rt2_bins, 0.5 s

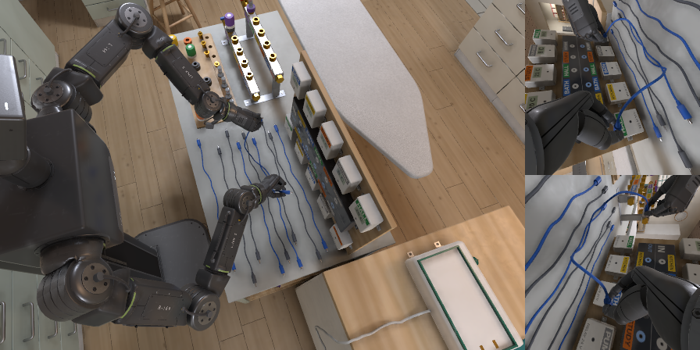R 560 -35 105, 66 -34 -67, 46 89 -1, 1, tips 12 31 103, 15 50 105, 6 38 53, -9 36 47, -18 35 43. L 556 226 143, 64 36 -68, -49 87 0, 2, tips 13 -29 104, 14 -48 106, 6 -38 53, -8 -36 47, -18 -35 43. Base. Camera 381 -347 1046, 13 38 -92, 95 -31 0

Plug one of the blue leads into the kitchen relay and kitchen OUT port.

0 134 173 123 129 129 195 255 128 129 128 128 128 128 128 128 128 128 128 128 128 128 128 135 100 150 127 128 57 255 128 128 128 128 128 128 128 128 128 128 128 128 128 128 128 128 128 128
